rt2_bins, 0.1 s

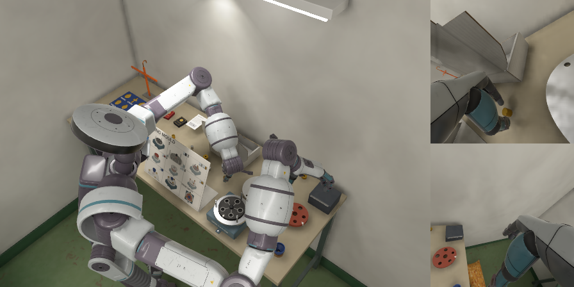R 724 -125 1327, 0 0 -100, 100 0 0, 119, tips 21 -14 152, 30 130 154, 6 130 155. L 467 349 838, -27 2 -96, -8 -100 0, 18, tips 21 -32 153, 22 -85 155, 9 -54 93. Base. Camera 388 -939 2440, 2 69 -72, 100 -7 -4

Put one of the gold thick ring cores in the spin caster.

0 128 128 128 128 128 128 0 128 128 128 128 128 128 128 128 128 128 128 125 128 128 128 218 128 128 128 128 128 128 128 128 128 128 128 128
